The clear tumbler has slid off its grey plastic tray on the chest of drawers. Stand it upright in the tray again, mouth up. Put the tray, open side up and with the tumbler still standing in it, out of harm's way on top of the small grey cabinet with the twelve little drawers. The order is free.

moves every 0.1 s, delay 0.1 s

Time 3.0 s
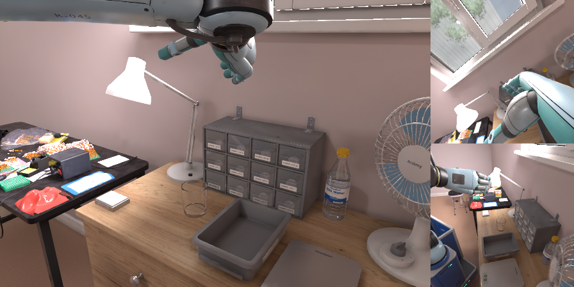C520 R489508399438535570577510563114t518487647i525624648m505625649r485625645l467623622e394496326

hold
R500506501498502499500t500503501i500496501m500496500r500496500l500497501
R500516504494506497500t500507501i500493501m500493500r500493500l500495503
R500527507490511496500t500510501i500491500m500490500r500490500l500493504
R500534510486514494500t500511500i500491500m500490500r500490500l500494503
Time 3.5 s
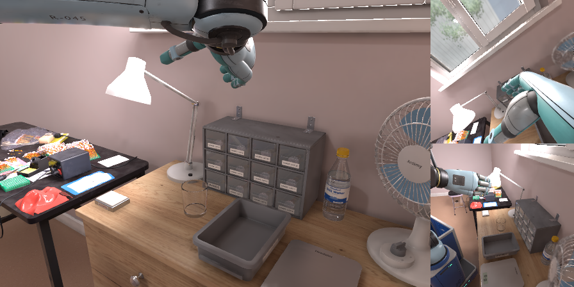C520 R490513400443540571581511558105t518495648i525616650m505618649r485618645l466618625e391497325

R501539511485516494500t500510500i500490500m500489500r500490500l501494503
R500541512484516493500t500510500i500490500m500489500r500490500l500495502
R500541512483517493500t500510500i500489500m500489500r500489500l500494502
R500540512483517492500t500511500i500489500m500489500r500489500l500492502
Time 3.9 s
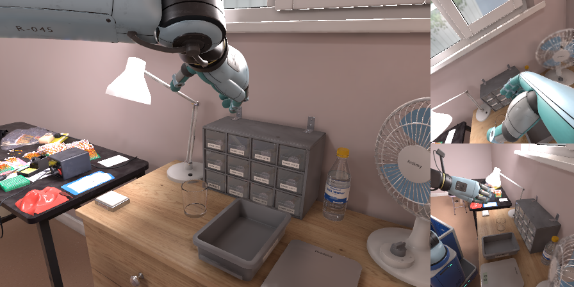C520 R491530405461559571592515537075t518509648i525601649m505602649r485602645l467608629e383500317

R500540512483517492500t500510500i500489500m500489500r500489500l500490501
R500540513484516492500t500510500i500489500m500489500r500489500l500490500
R500539513484516492500t500509500i500490500m500489500r500489500l500490500
R500537514484516493500t500509500i500490500m500489500r500489500l500490500
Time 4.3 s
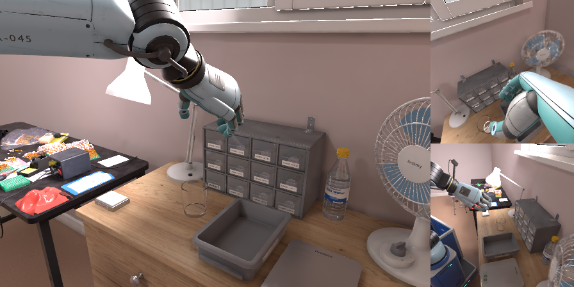C520 R491542408478573565597513519052t518520648i525589649m505589649r485590645l467596630e382502305

R499535514485515493500t500509500i500494500m500495500r500494500l500490500
R499534514486515493500t500509500i500494500m500495500r500495500l500490500
R499536514486515493500t500504499i500496499r500496500l500495500
R500537515485515493500t500500499i500499500m500499500r500499500l500499500
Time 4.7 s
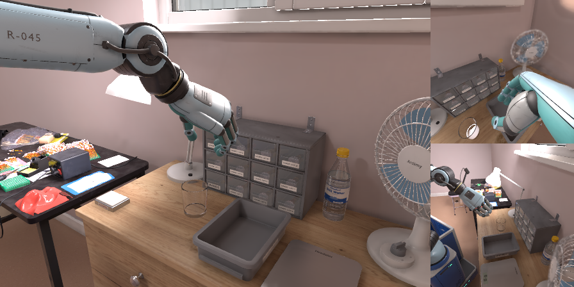C520 R492557413496586552600506497033t518530648i525580649m505581649r485581645l467584630e393501297

R501539515484516493500t500501500i500499500m500498500r500498500l500499500
R502540515484516492500t501510498i500495499m500497499r500499500
R502541516484516492500t500499500i500499500m500499500r500499500l500499500
R502541516484516492500t500500501l500499500
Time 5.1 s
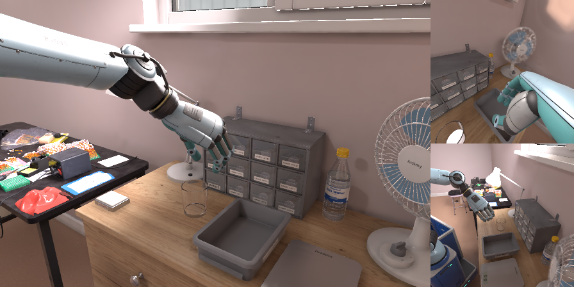C520 R493569417510593536598496481026t519535647i525577649m505579649r485580645l467583630e408498303

R502543516484517493500t499497501
R503545515484517493500
R503545515485516493500
R503545514486514494500
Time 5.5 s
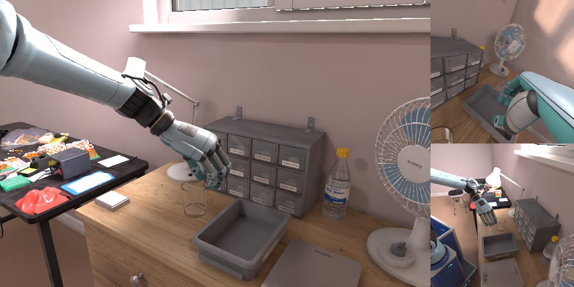C520 R494584421524596515592483464031t518532648i525580649m505580649r485580645l467583630e419496323

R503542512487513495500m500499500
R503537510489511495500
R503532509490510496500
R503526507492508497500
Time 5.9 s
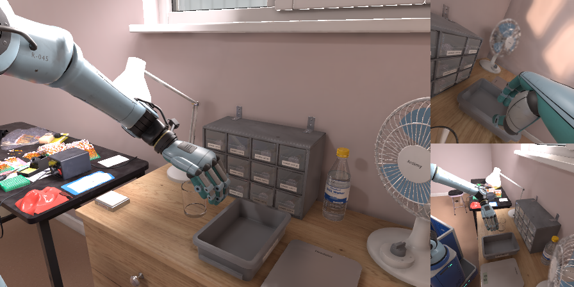C520 R496599424531595496584471454030t518532648i525580649m505579649r485580645l467583630e425498344

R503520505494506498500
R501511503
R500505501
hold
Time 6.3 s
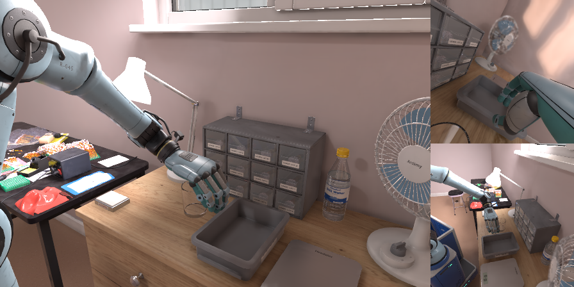C520 R496603425532594491581468452030t518532648i525580649m505579649r485580645l467583630e428500353

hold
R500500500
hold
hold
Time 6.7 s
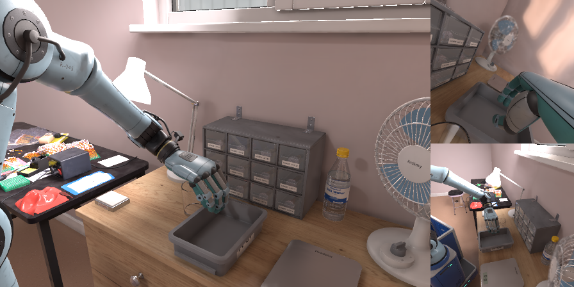C520 R496603425532594491581468452030t518532648i525580649m505579649r485580645l467583630e428500353

hold
R489501502
R478502505
R465504508
R461507509
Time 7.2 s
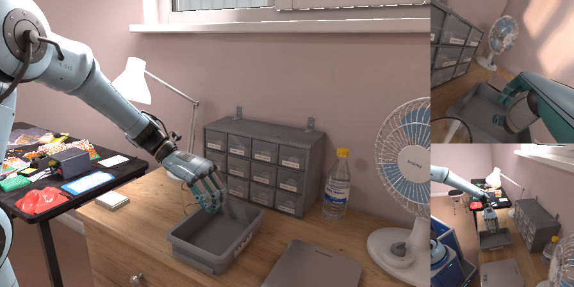C520 R490603426532594491581468452030t518532648i525580649m505579649r485580645l467583630e426500353

R473517506
R491527502
R505533498
R510531496
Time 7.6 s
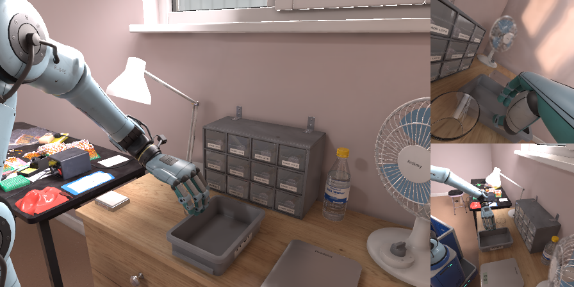C520 R484611428532594491581467452031t518531648i525580649m505579649r485580645l467583630e426502358

R509525496
R508519496
R505512498
hold
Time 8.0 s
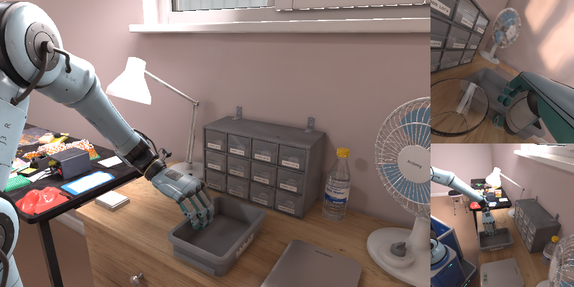C520 R487618426532594491581468452031t518531648i525580649m505579649r485580645l467583630e427504361

hold
hold
Rt500501500i500498500m500498500r500498500l500498500
Rt500505500i500495500m500495500r500495500l500495500
Ri500495500m500495500r500495500l500495500
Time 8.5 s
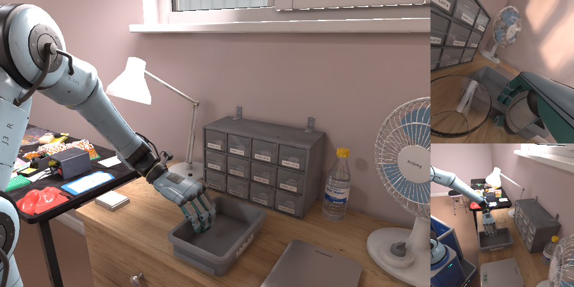C520 R487619426532594491581468452025t518533648i525576649m505576649r485577645l467579630e427504362

Rt500504500i500495500m500495500r500495500l500495500
Rt500498500i500495500m500495500r500495500l500495500
Rt500498500i500495500m500495500r500495500l500495500
Ri500494500m500495500r500495500l501494500
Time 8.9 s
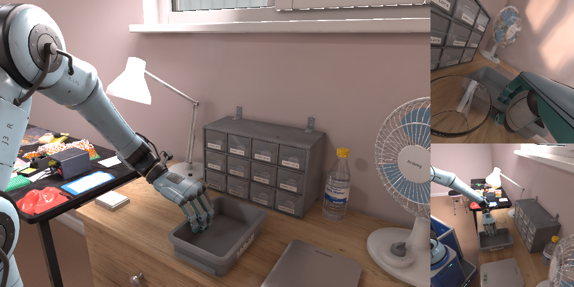C520 R487619426532594491581468452019t518533648i525570649m505570649r485571645l467573630e427504362

Ri500494500m500495500r500495500l501494500
Ri500494500m500495500r500495500l500494500
Ri500494500m500495500r500495500l500495500
Rt500502500m500497500r500494500l500496500
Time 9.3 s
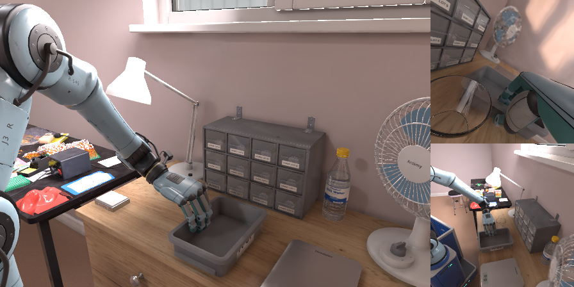C520 R487619426532594491581468452013t518533648i525563650m505564649r485565645l467566630e427504362

Rt501512498i500495498m500498499
Rt500503500i500498500m500498500r500499500
Rt500504500i500499500m500499500r500499500l500499500
Rt501515496i499492497m500496498r500496500l500495500
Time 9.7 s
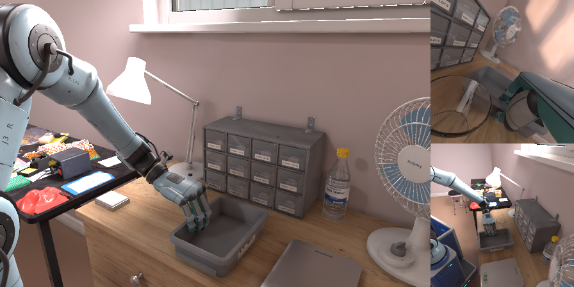C520 R487619426532594491581468452005t518538648i525561650m505562649r485562645l467564630e427504362

Rt503531489i498484493m500491496r500499500l500499500
Rt504536484i498480491m501489495r500497500l500497500
Ri499478490
Rt505533485i499476489m501490495
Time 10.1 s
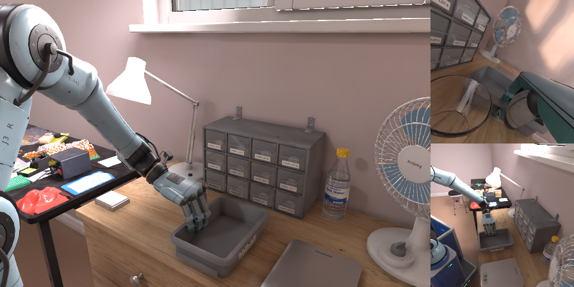C520 R487619426532594491581468452000t518544647i525559649m506558648r485559645l467561630e427504362

Rm500490495r501494497l501497499
Rt504534484
hold
hold
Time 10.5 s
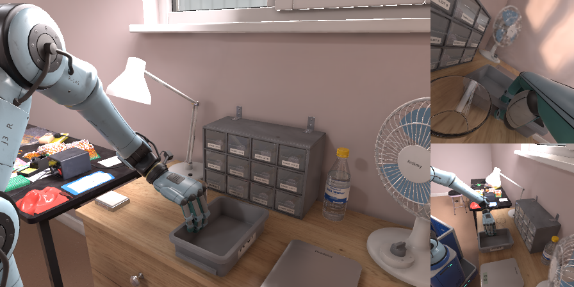C520 R487619426532594491582468452000t519543647i526558649m504557648r485557644l467559630e427504361

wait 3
R500498500r501497499l500501500
R500491500499499499500
R500481500499498499500
R500466499500497499500t503535484l501499500
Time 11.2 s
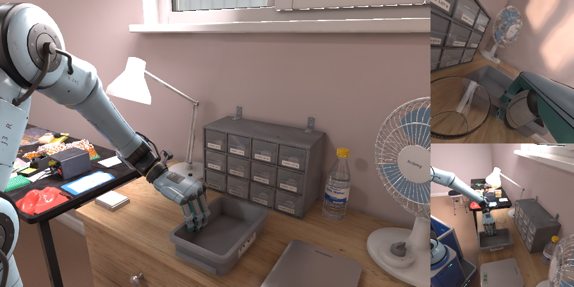C520 R487615426532594491582468453000t519543647i526558649m504557648r486557645l467560630e427503360

R500452499500495500500
R500441499500493500500
R500436499499490499500
R501434498499488499500
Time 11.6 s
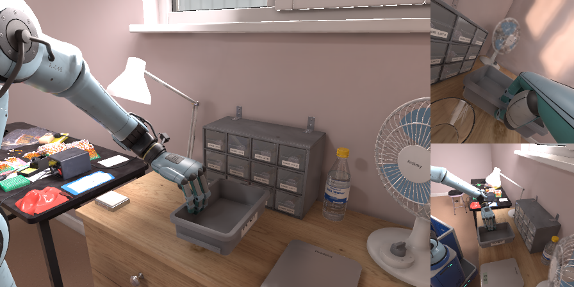C520 R487596426532594494586468460000t518543647i526558649m504557648r486557645l468559630e424499347

R501433498500486499500
R501433498500486499500
R501434498500486499500
R501439498500487499500
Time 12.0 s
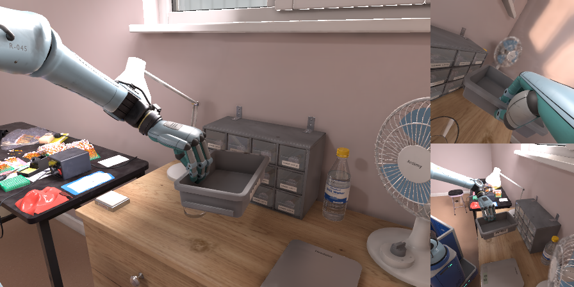C520 R488576426533594499591468473000t518543647i526558649m504557648r486557645l468559630e421495330

R501444498500487499500
R501452498500489499500
R501459498500491499500
R501467499500493499500
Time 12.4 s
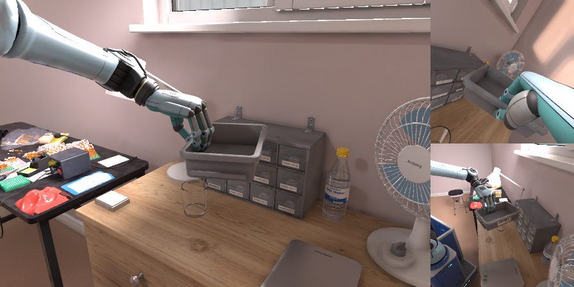C520 R488558426533594504594468487000t518543647i526558649m504557648r486557645l468559630e419495319

R500474500500494499500
R500484500
hold
R500497499
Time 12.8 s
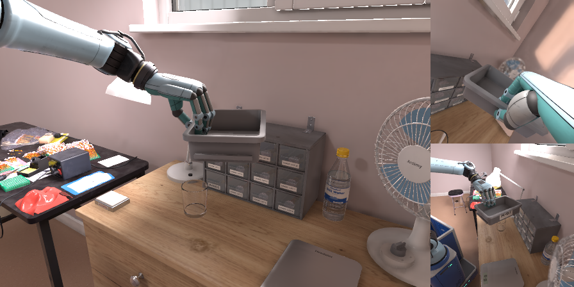C520 R488553426532594505594468491000t518543647i526558649m504557648r486557645l468559630e418495315

hold
hold
hold
R504499504500496499500
R509500509500492499500
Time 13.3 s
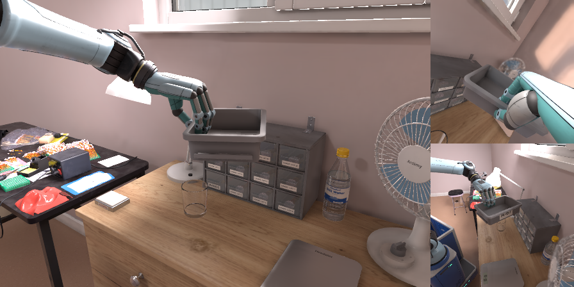C520 R488552426533594505594468491000t518543647i526558649m504557648r486557645l468559630e418495315

R516500515500486500500m502490495r500498499
R520500519500482500500
R524499522500478500500
R525498523500477499500
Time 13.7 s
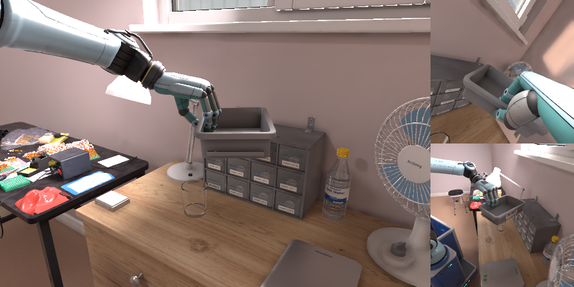C520 R495553432530595511595469510000t519543647i526558649m505557648r485557645l468559630e417495315

R526498524500476499500
R526499524500476499500
R526499524501476500500
R526499524501476500500
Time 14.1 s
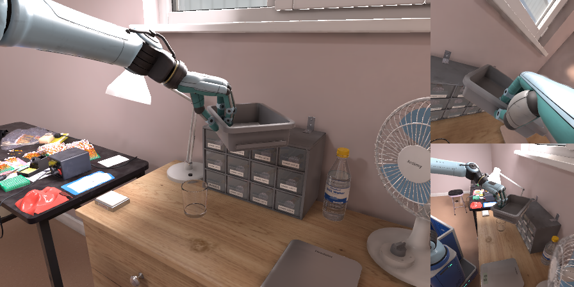C520 R503553441525595518588470536000t519543647i526558649m505557648r485557645l468559630e416494319

R526498523501476500500
R526497523501477499500
R525498522501478499500
R524499521501480499500
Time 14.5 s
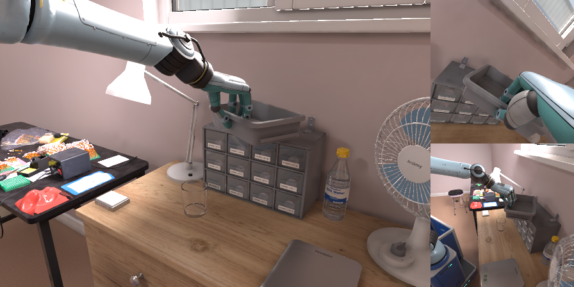C520 R510553448519596523577471557000t519543647i526558649m505557648r485557645l468559630e419493326

R523500520501481500500
R522502521501481500500
R520503520502482500500
R517505519502484500500
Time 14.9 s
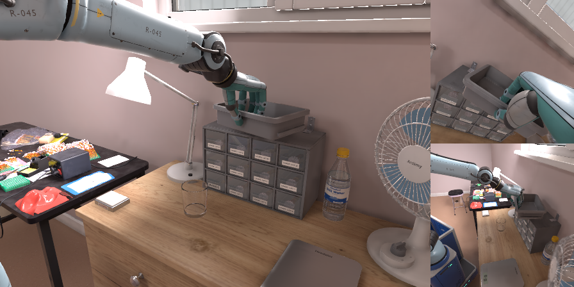C520 R518554456512596526561472574000t519543647i526558649m505557648r485557645l468559630e426492334

R513505516502486499500
R510505513501489499500
R507503509501492500500t502534484i497476488l501499499
hold
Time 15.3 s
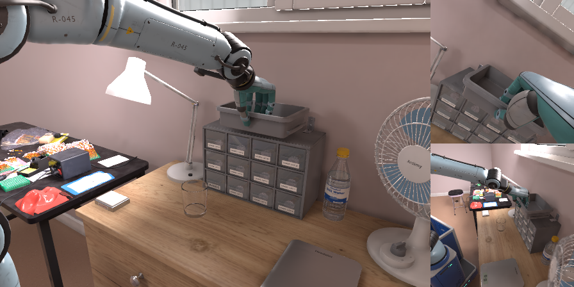C520 R522556461508596528549472582000t519543647i525558649m505557648r485557645l468559630e432494340

hold
hold
hold
R500503505502499499500
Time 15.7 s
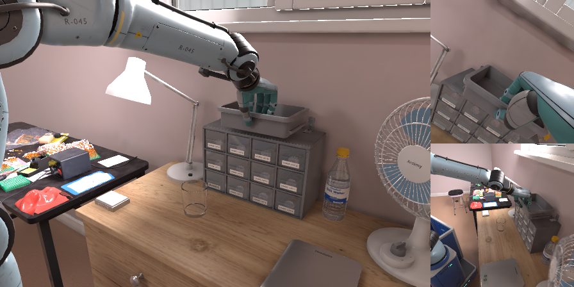C520 R523557461507595529548471583000t518543647i524558649m505557648r485557645l468559629e433494341

R501506511
R501509514
R501509513501499499500
R501508509
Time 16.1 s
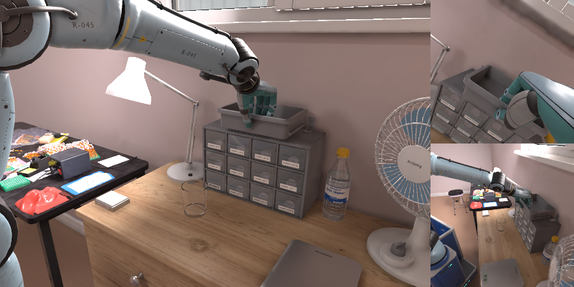C520 R523559465507595530547470583000t518543647i524558649m505557648r485557645l468559629e435495343

R501507506
hold
Ri498477489m501490494l500501500
hold
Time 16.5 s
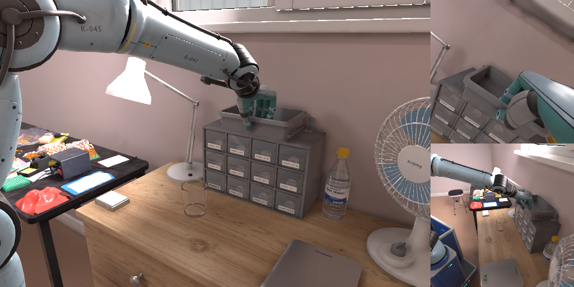C520 R523561467507595530547470583000t518543647i525558649m508557648r485557645l468559629e436495344

hold
Rm497492495r500499499l499500500
hold
R500501500t501518494i499488495m499496498
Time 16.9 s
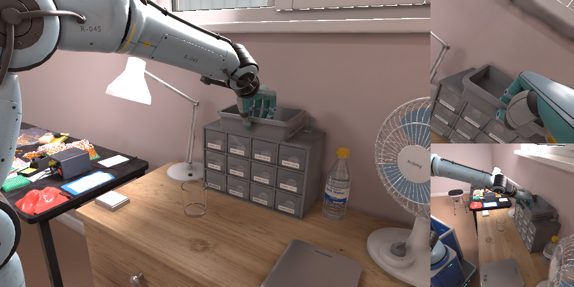C520 R523561467507595530547470583000t518543647i525558649m505557648r485557645l467559629e436495344

Rt501500500i500499500m503499500r500499500l501500500
Rt500499500i499500500m503500500r501500500
Ri499500500m501500500r500501500l501501500
Rt500500499i500501500m501501500r500502500l500502500
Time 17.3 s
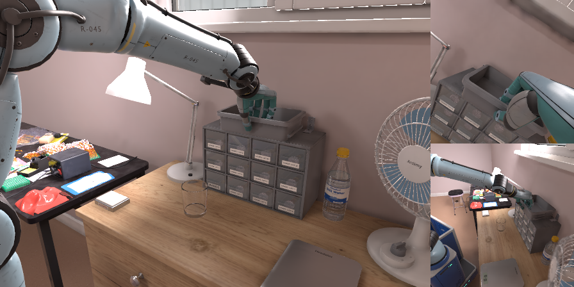C520 R523561467508595530547470583001t519540648i525559649m509558649r485557645l469560629e436495344

Ri500501500m501502500r500502500l500503500
Rt500496500i500507500m501510501r500507500l499506500
Rt499493500i500517499m499513501r501509500l498512501
Rt499490501i500520498m498510500r500512500l499511500
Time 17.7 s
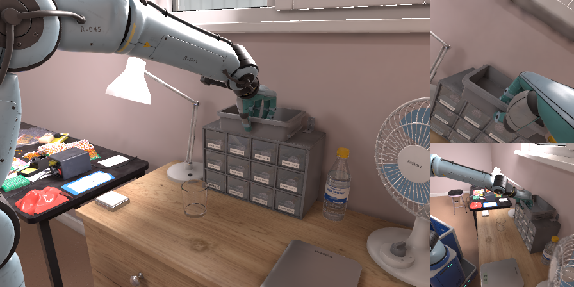C520 R523562467508595531547470583017t518534647i525569649m509569650r486566645l467570630e436495344

Rt500490500i500512499m496509499r500514500l500513500
Rt500491500i500511501m498512500r499517500l501512500
Rt500490500i500510501m498515500r500514500l500513501
Rt500490500i500512501m499515500r500512500l499514500
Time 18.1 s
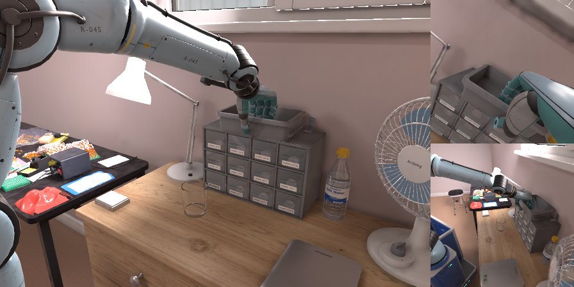C520 R523562467508595531547469583045t518522648i525585649m506584649r485585645l468586630e436495344

Rt500489500i500511500m499513500r500512500l499513500
Rt500489500i500511500m499512500r500512500l500510500
Rt500489500i500511500m499511500r500512500l500512500
Rt500489500i500511500m500511500r500511500l501508500
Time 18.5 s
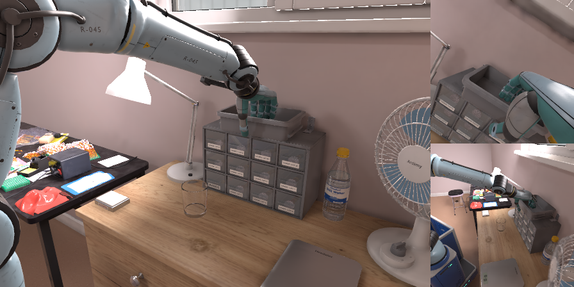C520 R523562467508595531547469583070t518510648i525597649m505598649r485598645l467600630e436495344

Rt500489500i500511500m500511500r500511500l501507499
Rt500489500i500511500m500511500r500511500l501506498
Rt500489500i500511500m500510500r500511500l500509497
Rm500507500l499508497
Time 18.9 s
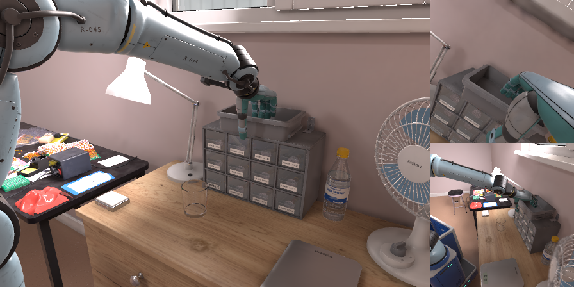C520 R523562467508595531547469583098t518496648i525612649m505612649r485612645l468610628e436495344

Rt500497500m500504500l499506498
Rt500501500l499504499
Rt500502500
Rt500503500
hold
Rt500501500
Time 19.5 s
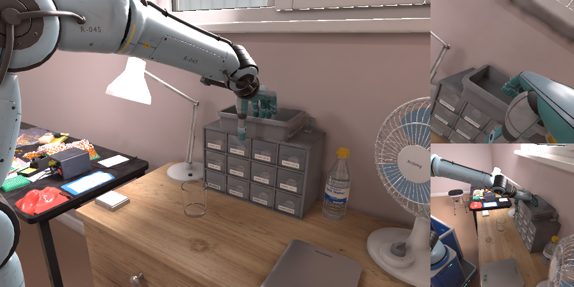C520 R523562467508595531547469583102t518496648i525615649m505615649r485616645l467615626e436495344

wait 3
R499494499
R499486498
R497471497
R495458495
R484455490500501500500
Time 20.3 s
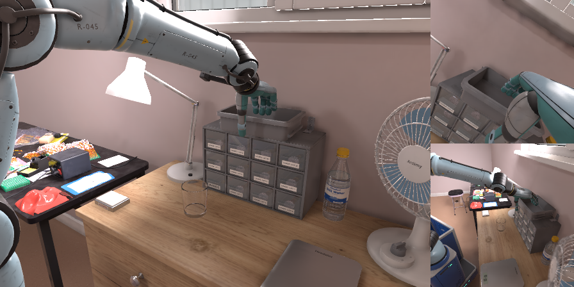C520 R523556466508595531547469583102t518496648i525615649m505615649r485616645l467615626e434494343

R467463482499502499500
R450478476499503499500
R441492472499504499500
R438505473499504499500
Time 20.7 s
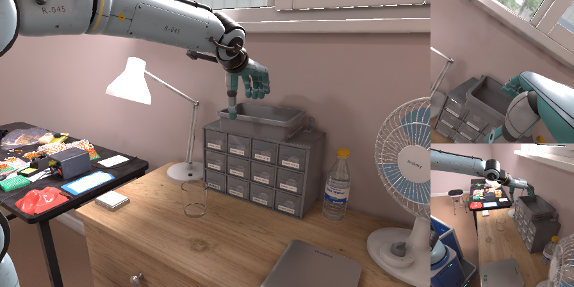C520 R511544460509595530549469582102t518496648i525615649m505616649r485616645l467615626e423492331

R440518474498505498500
R446532479498505498500
R456546485498505498500
R467557493498505499500
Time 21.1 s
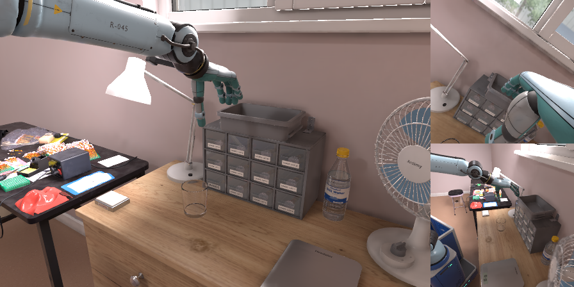C520 R492551452514595528553469579102t518496648i525615649m505616649r485616645l467615626e414493317

R477564498498504499500
R485564502499504499500
R489561503499504499500
R491554504e509511513
